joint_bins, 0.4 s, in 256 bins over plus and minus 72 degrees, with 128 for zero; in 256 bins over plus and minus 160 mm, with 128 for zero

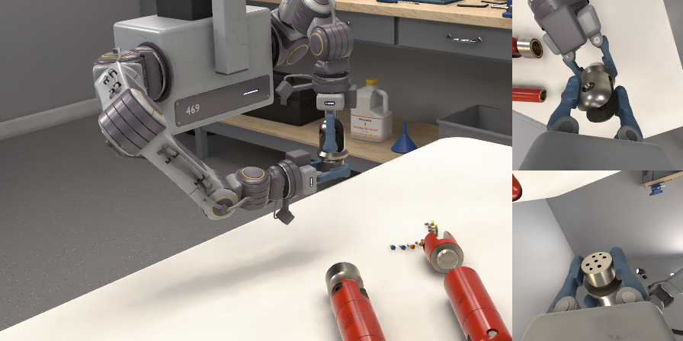R joints 94 37 37 114 -47 -7 -106, 362 3 164, 24 97 0, -97 24 0, 37. L joints 143 -7 51 93 40 -51 48, 361 -1 221, -1 0 -100, -57 82 1, 47. Torso joints 397. Base. Camera 1315 -1137 700, -67 66 -34, 71 70 -4

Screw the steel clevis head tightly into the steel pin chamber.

128 128 128 128 128 128 128 99 136 123 115 131 103 125 59 133 128 128 128 128
